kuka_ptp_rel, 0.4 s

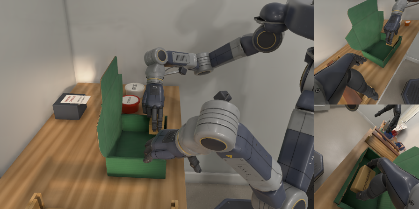R joints 26 59 -65 80 81 -80 -47, 488 -21 106, 0 0 -100, -1 100 0, 80, tips 16 -1 125, 24 94 126, 6 94 125, -10 43 56, -22 41 51. L joints 51 41 -21 100 65 -115 -14, 430 283 191, -17 -30 -94, -87 49 0, 96, tips 15 12 123, 21 -106 124, 4 -106 125, -13 -107 122, -28 -104 102. Torso joints 545. Base. Camera 458 761 608, 4 -87 -48, -100 -5 2

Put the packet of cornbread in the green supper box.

R: PTP_REL {A1 0.22, A2 -0.65, A3 -0.28, A4 -0.13, A5 -0.39, A6 0.33, A7 -0.53}
R: GRIP(65.5)
